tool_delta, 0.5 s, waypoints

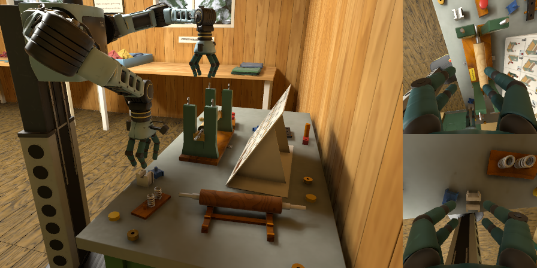R -179 396 808, 0 100 1, -38 1 -93, 45, tips 19 -31 131, 19 30 131, -19 30 131, -19 -30 131. L 14 185 1198, 0 100 -1, 88 0 -47, 49, tips 19 33 131, 19 -32 131, -19 -32 131, -19 33 131. Base. Camera 481, 0 36 93, 100 -1 0

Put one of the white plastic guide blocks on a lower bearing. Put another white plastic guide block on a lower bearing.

R502509524500500503505t500498500i500502500m500502500r500497500 L666465518500501582501t500500500i500500500m500500500r500500500 B500500500
